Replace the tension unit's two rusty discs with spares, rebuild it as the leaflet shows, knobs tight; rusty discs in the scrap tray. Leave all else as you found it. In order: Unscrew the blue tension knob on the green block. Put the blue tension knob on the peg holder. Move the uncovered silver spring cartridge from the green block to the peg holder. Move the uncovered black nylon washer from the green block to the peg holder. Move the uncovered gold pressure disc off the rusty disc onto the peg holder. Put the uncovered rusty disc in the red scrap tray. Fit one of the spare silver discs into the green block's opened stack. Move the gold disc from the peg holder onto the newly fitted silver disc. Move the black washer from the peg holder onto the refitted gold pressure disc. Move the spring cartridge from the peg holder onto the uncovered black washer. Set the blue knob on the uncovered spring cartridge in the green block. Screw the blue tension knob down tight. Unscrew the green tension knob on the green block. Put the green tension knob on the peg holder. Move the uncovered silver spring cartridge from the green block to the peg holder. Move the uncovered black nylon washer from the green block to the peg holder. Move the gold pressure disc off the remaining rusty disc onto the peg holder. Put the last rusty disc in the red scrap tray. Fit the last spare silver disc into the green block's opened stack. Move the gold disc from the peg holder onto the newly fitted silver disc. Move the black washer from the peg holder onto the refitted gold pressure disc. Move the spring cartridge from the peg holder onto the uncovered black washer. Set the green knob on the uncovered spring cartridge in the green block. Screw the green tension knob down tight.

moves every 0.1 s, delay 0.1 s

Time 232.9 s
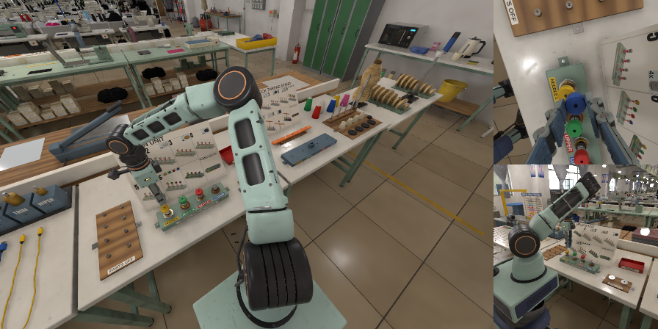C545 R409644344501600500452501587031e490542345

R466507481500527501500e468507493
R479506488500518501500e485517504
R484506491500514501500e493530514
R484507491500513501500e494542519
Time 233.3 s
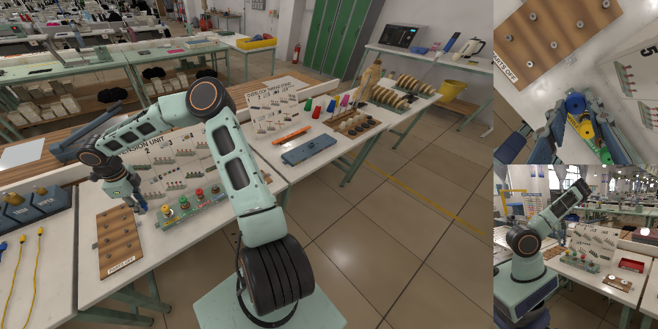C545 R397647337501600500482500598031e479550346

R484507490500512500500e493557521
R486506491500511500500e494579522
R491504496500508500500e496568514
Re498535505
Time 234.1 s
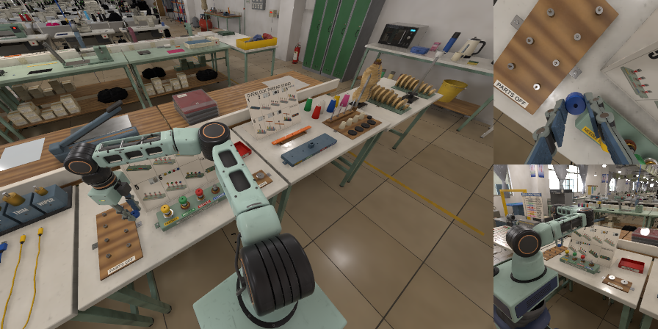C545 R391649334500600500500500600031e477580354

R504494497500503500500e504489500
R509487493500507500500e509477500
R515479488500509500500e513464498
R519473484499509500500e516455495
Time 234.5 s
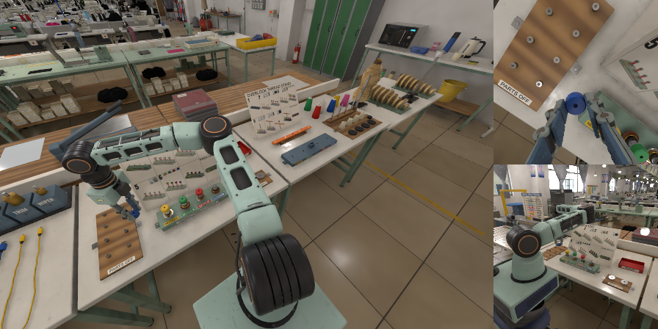C545 R395644331500600501508499600031e480570353

R523468481499509500500e519455493
R525465479499509499500
R526464478499509499500
R526464479499509499500
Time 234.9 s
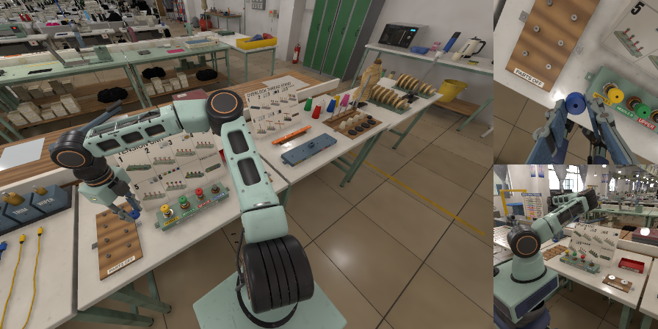C545 R405629322499600500522500598031e489553351

R526463479499509499500
R525464478499508499500e520478493
R525465478499508499500e519480493
R523467481499509499500e518481492
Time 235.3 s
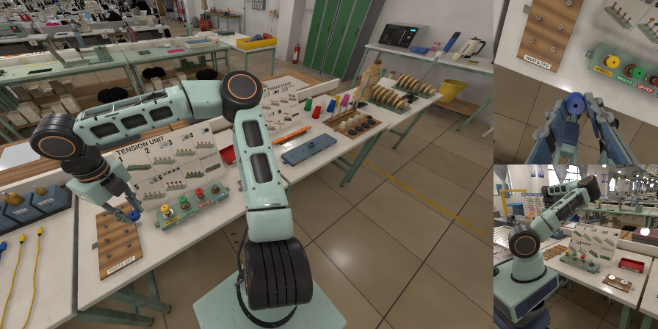C545 R415616314499600500533500594031e496545348

R520471484499509499500e516483491
R517476486499509499500e514485491
R512483490500509500500e510488493
R507489493500508500500
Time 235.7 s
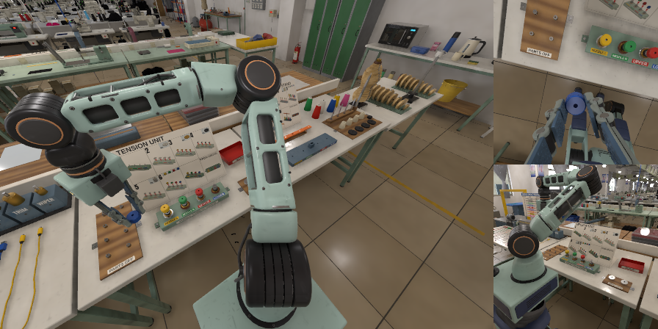C545 R424604307499600500548500588031e505536344

R504494496
hold
hold
hold
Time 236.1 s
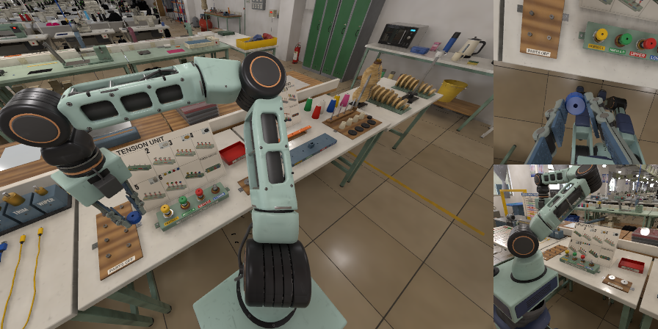C545 R425602306500600500551500586031e506535343

R500499500
R500497501500501500500
R499494503500502500500
R499489504500502500500
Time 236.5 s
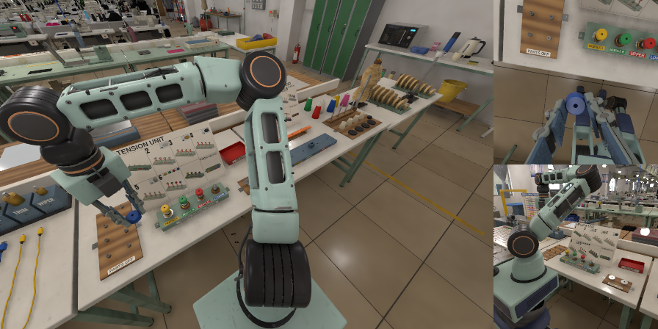C545 R425601306500600500552500585031e506534342

R500485506500503500500e504491493
R501481507500504500500e506487490
R501479506500504500500e506486488
R500476507500504500500e506485486
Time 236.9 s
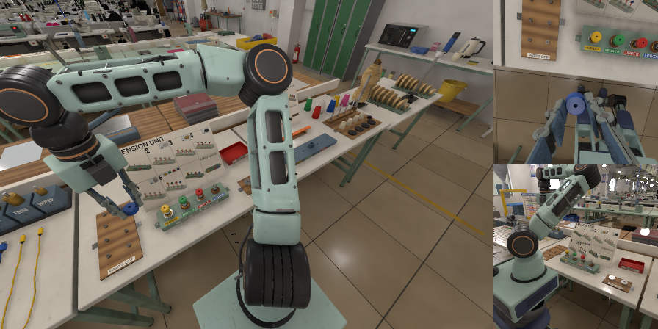C545 R425593309499600500557501582031e509529338

R501474507500504499500e506484484
R502472506500504499500e506482482
R502471505501505500500e507480479
R502472503501505500500e507480476
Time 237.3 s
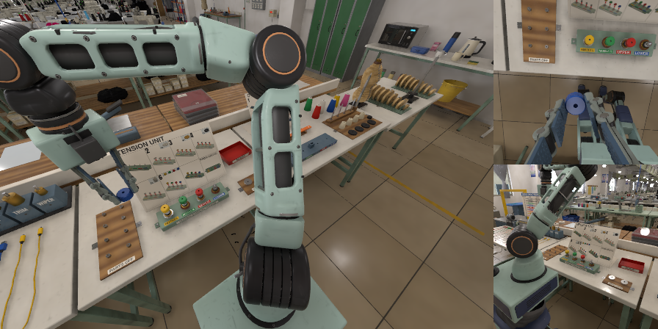C545 R426582311500600499561500579031e511524333

R502473502500504500500e506480474
R502474500500504500500e504479471
R501475499500504500500e503479468
R501477498500503500500e501480466
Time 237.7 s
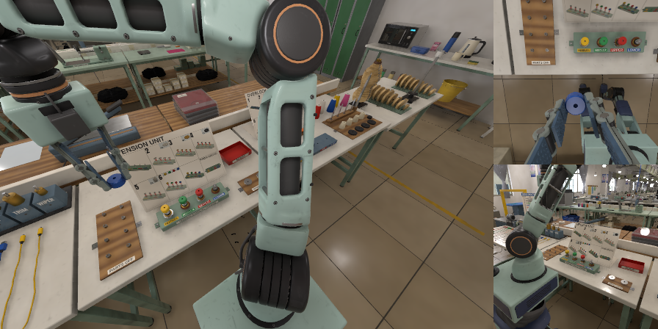C545 R427570312500600500566500575031e513515322

R500479497500503500500e499481464
R499482496e497481461
R498485494501502500500e495483459
R497487494501502500500e493486458
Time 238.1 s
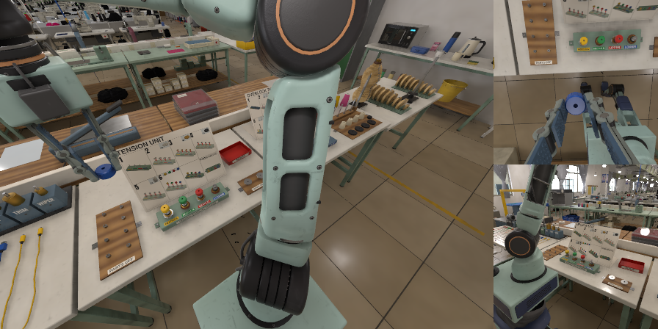C545 R426561310500600500570500572031e513504301

R497490494500502500500e490488456
R497492495e488490455
R497494496500501500500e486494457
R497496496e487497464
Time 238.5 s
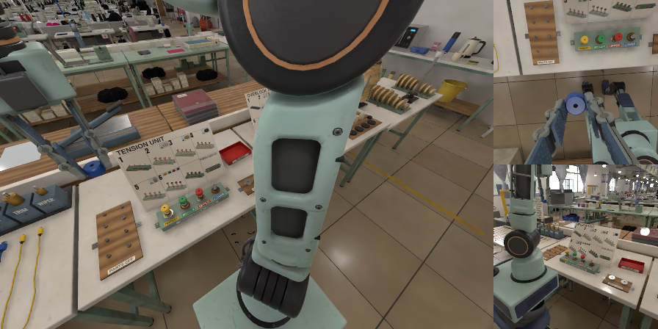C545 R425557308500600500571500570031e508500282

R497497496e489499475
R496497496
R495497495500501500500
R494498493500501500500e494500495
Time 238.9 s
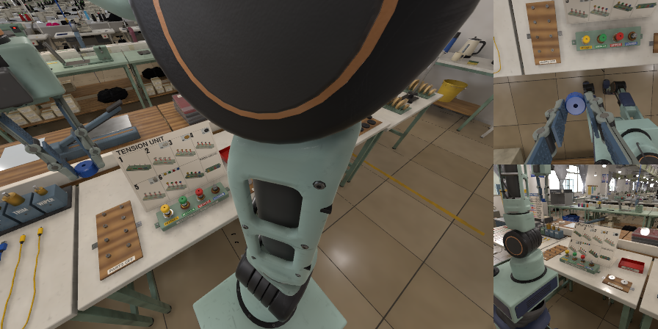C545 R423556306500600500572500570031e504500274

R493500493e493500496
R491502493500501500500e492501497
R488504492e492501498
R487507493e491501499
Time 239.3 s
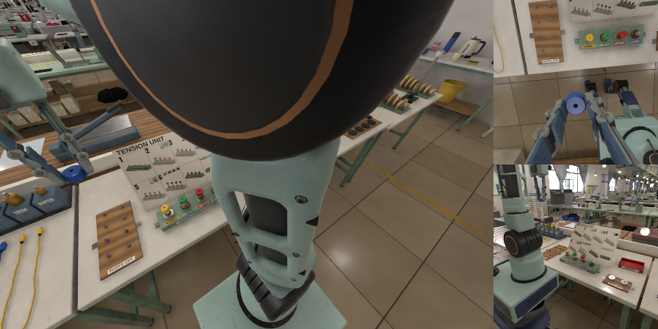C545 R420556303500600500573500569031e501500272

R486510493e491501500
R485514493e490502501
R484518494e489502502
R483521495e489502503
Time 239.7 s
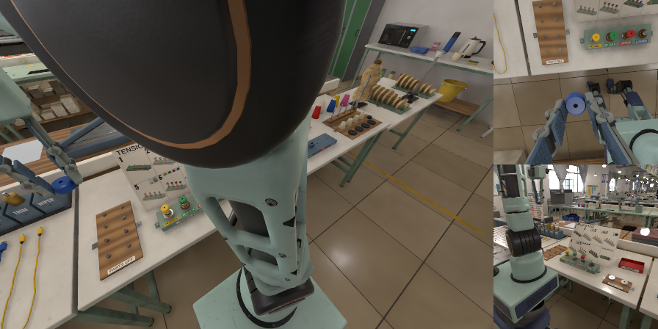C545 R412563299501600500573500569031e495501272

R483523497e489502504
R484527498500501501500e489503506
R485529499e489503507
R486530500e489503509
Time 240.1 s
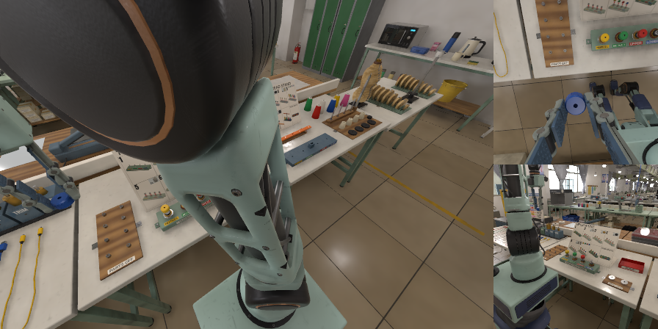C545 R405575298501600499573500568031e490502275

R486532501500501501500e488503510
R487533502e488504511
R489533502500502500500e489505512
R491533502e489505514
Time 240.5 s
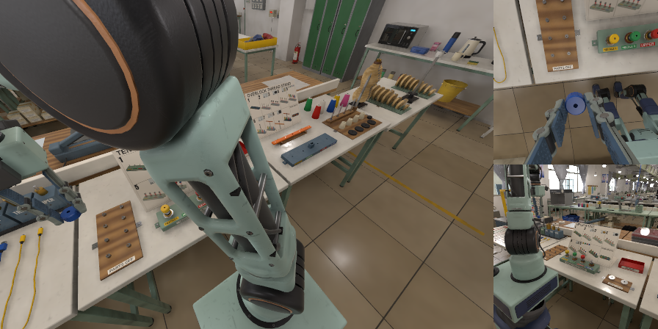C545 R400589299501600499575500567031e484504280

R491532502500502501500e490505514
R492531502500502501500e490506515
R493530501501503501500e490506515
R494530501500503500500e490507516
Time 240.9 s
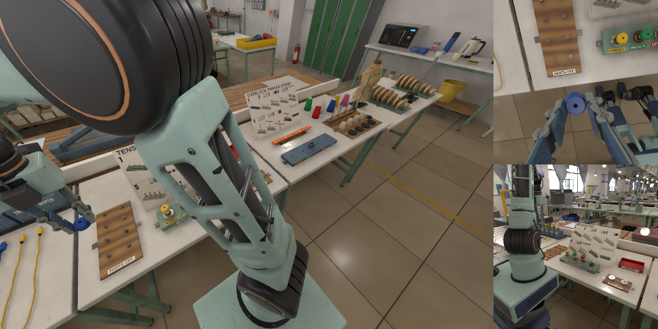C545 R396603300500600500577500564031e479507286

R494527501500503500500e490507516
R495525502500503501500e491507515
R496524501500504501500e492507514
R496521500500504500500e492508513
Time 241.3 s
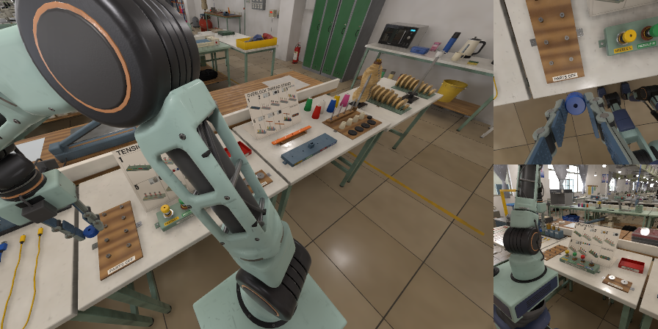C545 R394615300500600500580500560031e475510293

R495517500500503500500e492508512
R496513501500503500500e494506510
R498509500e496504507
R499506500500501501500e498502504
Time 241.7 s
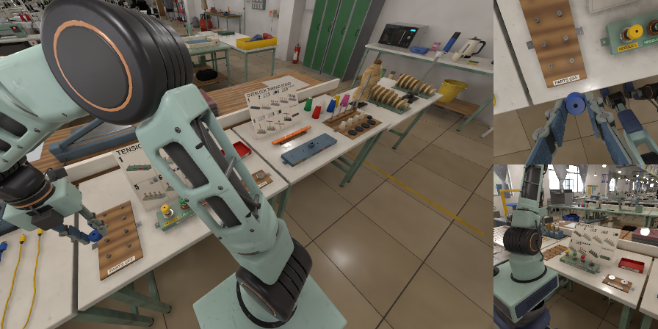C545 R392621300500600500582500557031e472513297

R499504500
hold
R500500500
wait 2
R494508504500500499500
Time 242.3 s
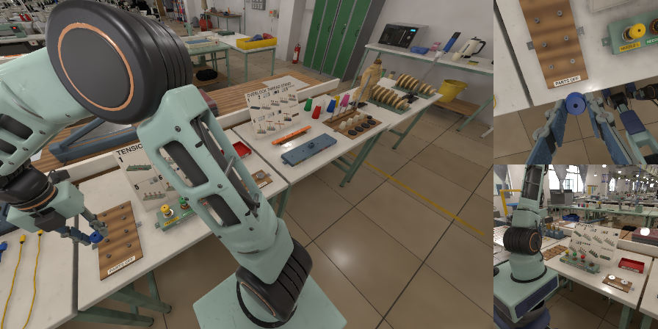C545 R392622300500600500583500556031e472513298

R486518508
R478530512
R473537515
R470540517
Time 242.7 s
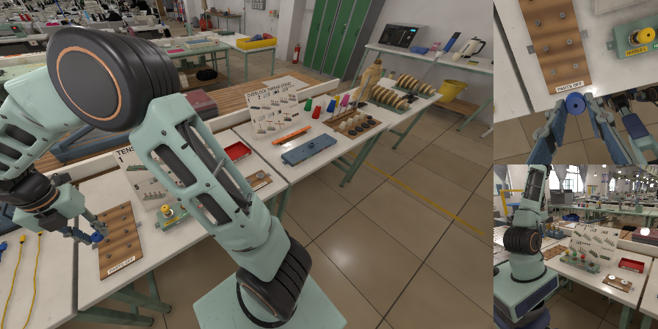C545 R385632304501600500583499556031e461523303

R468542517
R468543517
R469542517
R470540517
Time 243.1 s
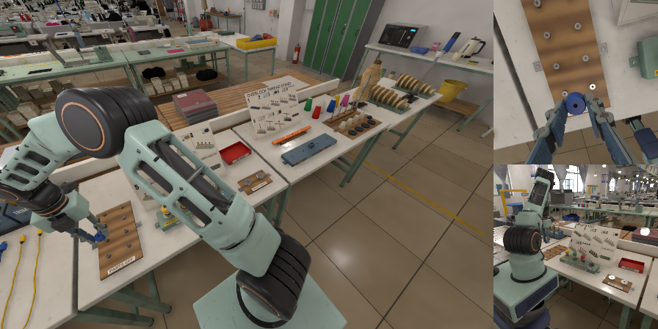C545 R371650312502600499583499556031e446541308

R473536516
R480526511501501501500
R488515507
R494505503
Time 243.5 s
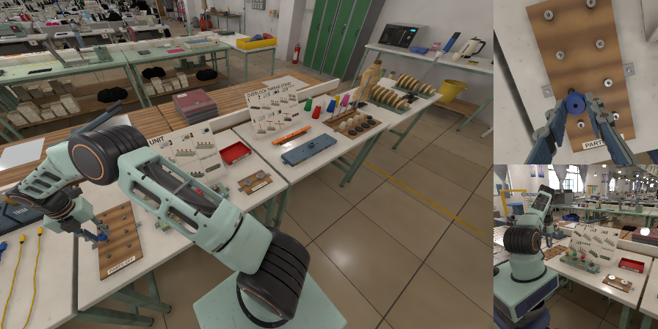C545 R362664317502600499583499556031e439553309

R498501501
hold
hold
R501501499
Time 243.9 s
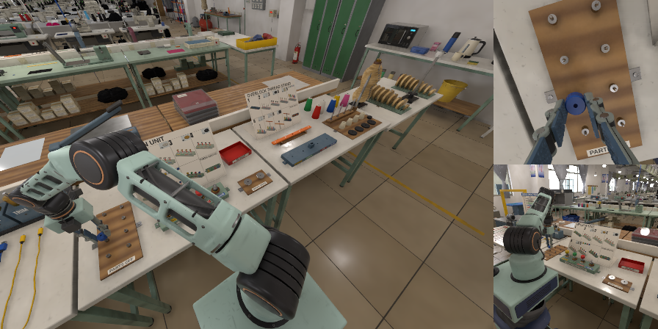C545 R360665318501600500583499555031e438555309

R501502498500499501500
R501506498
R501509499e499506504
R500511500
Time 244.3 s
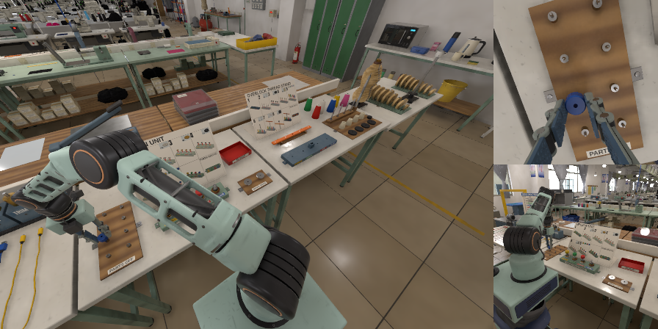C545 R361667317500600500583500556031e438555310

R499509500
R500505500
hold
hold
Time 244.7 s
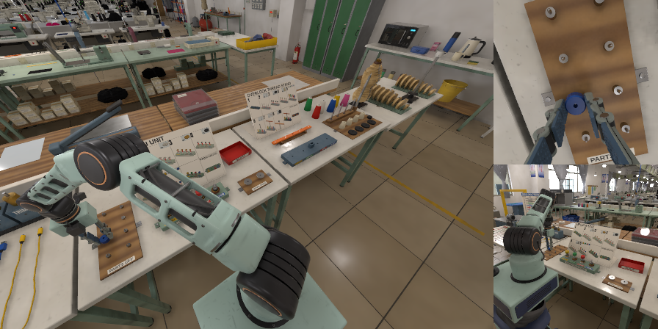C545 R361670317500600500583500556031e438557310

R500500500500500500510
hold
hold
hold
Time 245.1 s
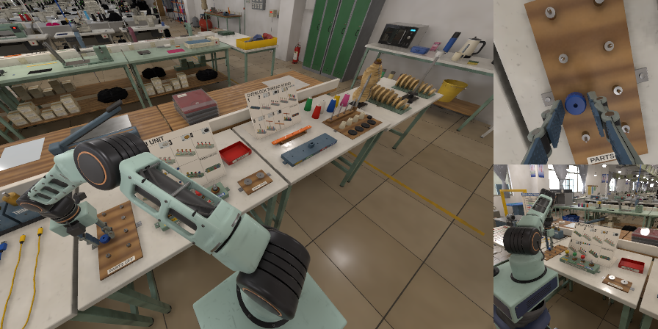C545 R361670317500600500583500556041e438557310

R500498500
R501490500
R503481502
R512476507
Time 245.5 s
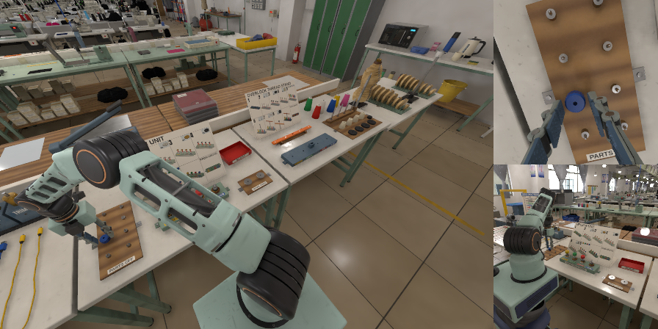C545 R361666317500600500583500556041e439554310

R523477513
R533478519
R540479523499501499487
R543480524
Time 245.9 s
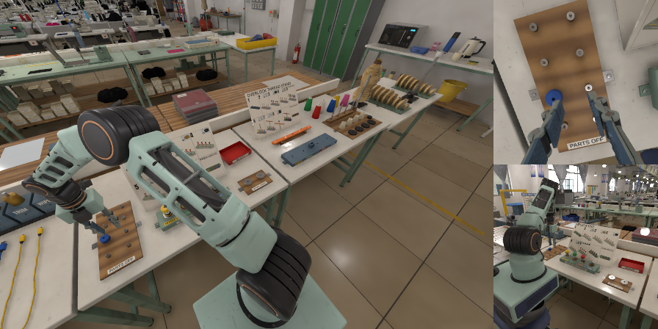C545 R374656325499600500583501556040e450540314

R546481525500500499500
R547484526e535474511
R547486526e535478511
R547488527
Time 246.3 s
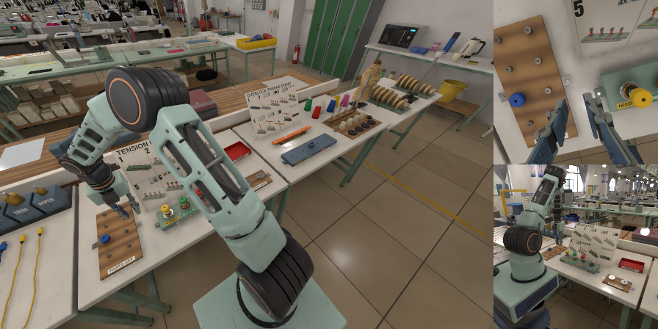C545 R395649336499600500583501556028e466528318

R548490527
R549494527
R549497527
R549498528
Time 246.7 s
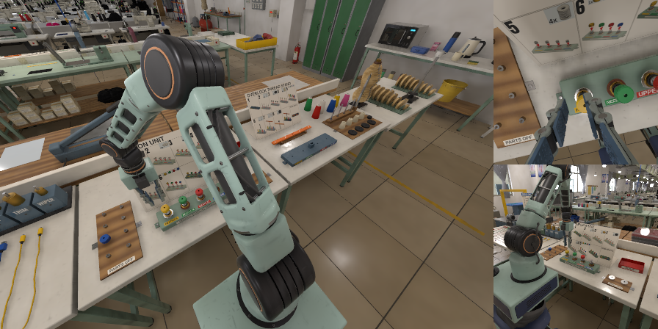C545 R416645348499600500583501556028e480521320

R549499528
R550501528500500499500
R549502527
R548502527e526497506
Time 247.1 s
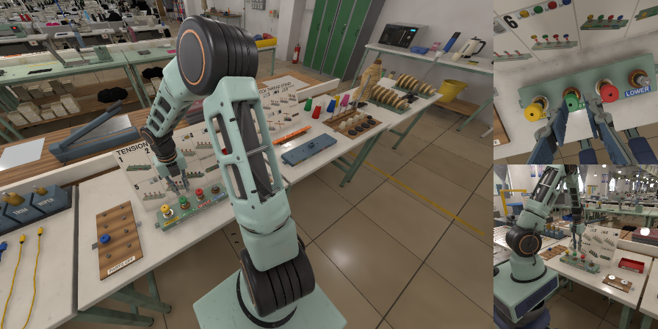C545 R438646360499600500583501556028e492517322

R548503526e526499507
R544504524e522500507
R539505522e518501506
R529505517e513502505
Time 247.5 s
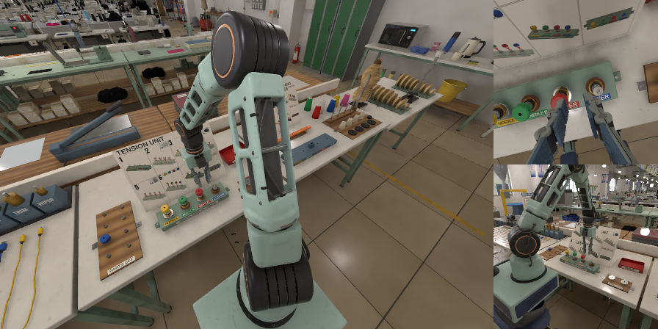C545 R457647371499600499583501556028e503517325

R519504511e508502503
R510502506e503501501
hold
hold
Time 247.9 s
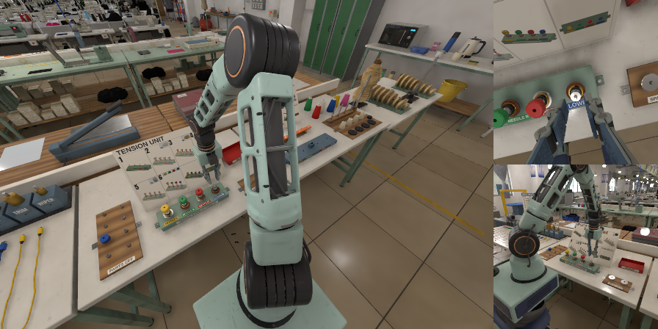C545 R462648374499600500583501556028e505518326

hold
R500508499
R500517499
R500521499
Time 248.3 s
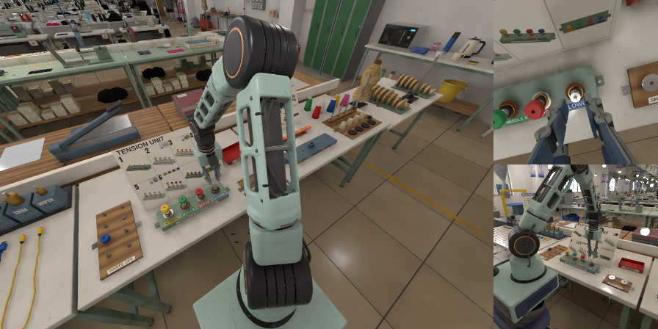C545 R462650374500600500583500556028e504518326

R500521499
R500518499
R500514499
R500507500
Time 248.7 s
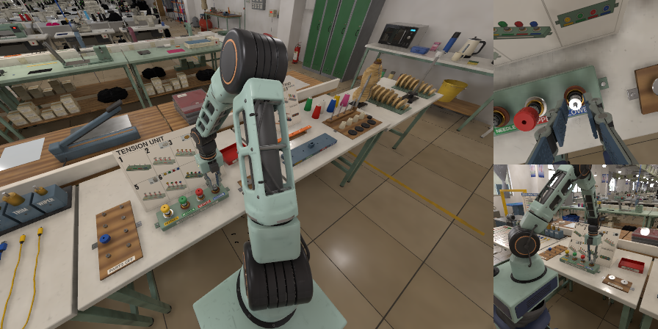C545 R462659374500600500583500556028e502522331

hold
hold
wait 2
R500500500500500500487
hold
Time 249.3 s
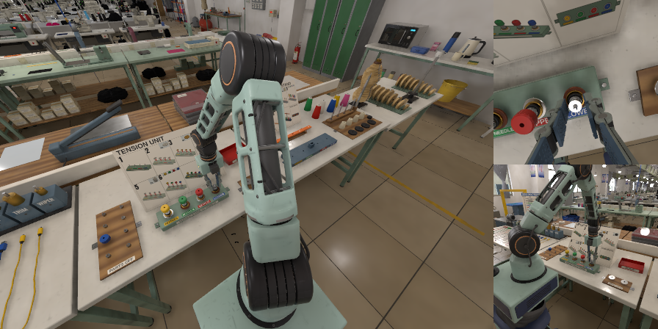C545 R463660374500600500583500556028e502523332

hold
hold
R499498500
R499489500
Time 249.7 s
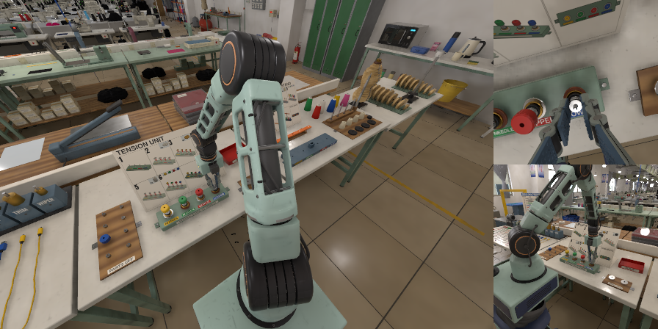C545 R463660374500600500583500556018e502523332

R500478500
R500472500
R498471498
R489474492
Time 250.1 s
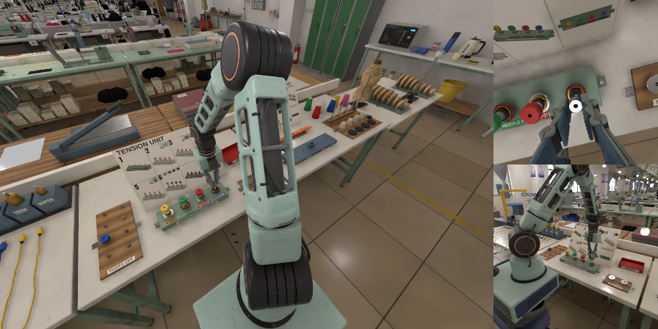C545 R462650374500600500583500556018e504518325

R478481483e495491487
R466488475e488494489
R459493469e482496490
R456497466e479498491
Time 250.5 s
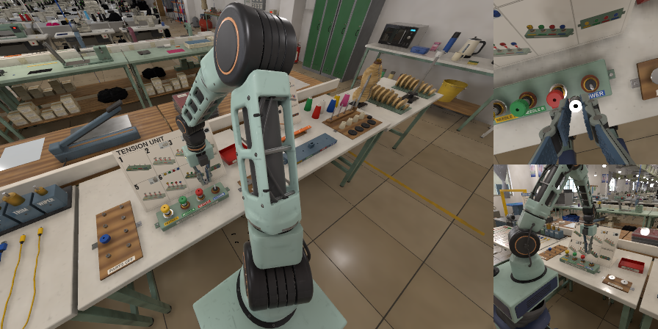C545 R451643365500600500583500556018e499515320

R455499466e478500493
R455500466e477502494
R456502466e477504495
R455503465e475506496
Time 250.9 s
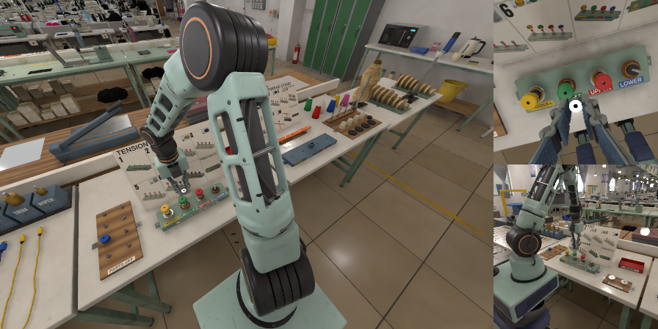C545 R432642350501600500583500556018e488515317

R455504466
R455507466
R456510467
R457513468
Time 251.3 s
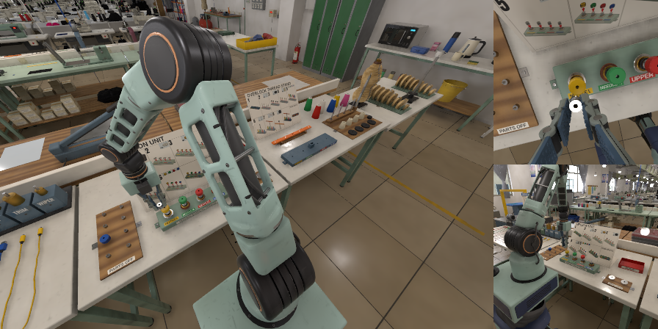C545 R412645335501600500583499556018e475520315

R458516468
R458519468
R459521468
R459522469e467525493
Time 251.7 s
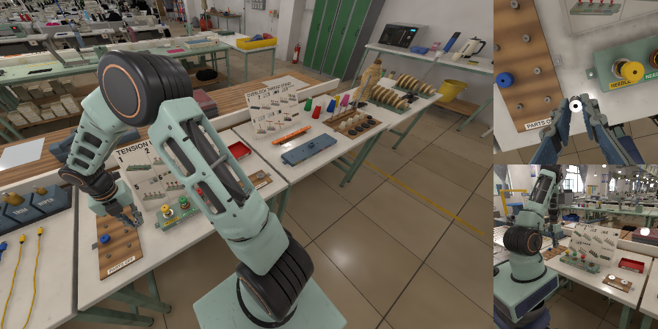C545 R393653320501600500583499556018e459529312

R460522470
R461521470
R464520472
R475514481
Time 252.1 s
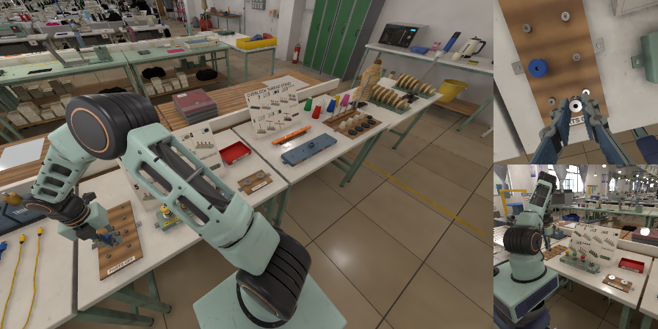C545 R376662307502600500583499556018e445541307

R486508489
R494503496
hold
hold
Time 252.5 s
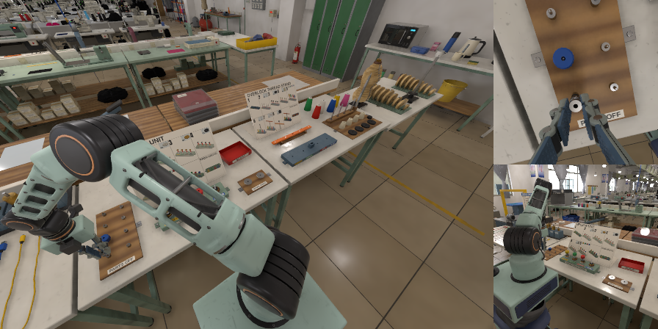C545 R370666303500600500583499556018e442544305

hold
R500505500
R500509500
R500510500
